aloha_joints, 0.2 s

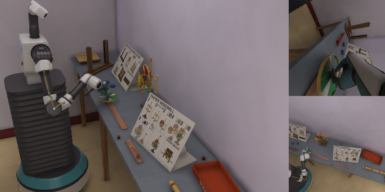R joints -2 32 132 56 -72 -75, 433 -212 842, 62 -3 -79, 4 100 -1, 3, tips 15 35 123, 15 62 125, 6 44 65, -10 42 58, -21 41 53. Torso joints 294. Base. Camera -165 -2173 1917, 36 81 -47, 91 -41 1
[-0.040, 0.551, 2.310, 0.978, -1.256, -1.311, 0.04, 0.015, 0.035, 0.123, 0.015, 0.062, 0.125, 0.006, 0.044, 0.065, -0.010, 0.042, 0.058, -0.021, 0.041, 0.053, 0.294, 0.000, 0.000, 0.000]

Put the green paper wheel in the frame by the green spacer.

[-0.051, 0.765, 2.321, 1.068, -1.109, -1.157, 0.00, 0.015, 0.039, 0.122, 0.016, 0.057, 0.124, 0.006, 0.045, 0.065, -0.010, 0.041, 0.058, -0.021, 0.041, 0.053, 0.294, 0.000, 0.000, 0.000]
